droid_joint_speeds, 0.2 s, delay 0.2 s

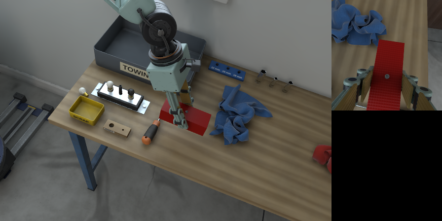R joints -21 56 77 -18 27 -146, 1044 332 111, 40 0 -92, 2 -100 1, 57. Torso joints 166. Camera 1084 -180 825, -12 57 -81, 92 37 12

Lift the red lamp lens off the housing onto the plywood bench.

[0.02, 0.08, -0.12, 0.05, 0.03, -0.07, 0.70, 0.000]
